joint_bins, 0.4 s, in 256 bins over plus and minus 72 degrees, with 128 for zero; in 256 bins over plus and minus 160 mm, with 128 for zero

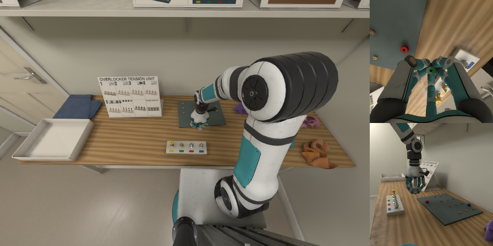R joints -17 15 125 0 40 -135, 462 122 107, 0 0 -100, -89 47 0, 17, tips 0 -18 146, 16 -5 146, 9 13 146, -10 13 146, -16 -5 146. Torso joints 668. Camera 14 191 782, 56 3 -82, 5 -100 0

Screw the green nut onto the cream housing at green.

107 120 140 128 125 131 4 128 128 128 128 128 128 128 128 128 128 128 128 128 128 128 128
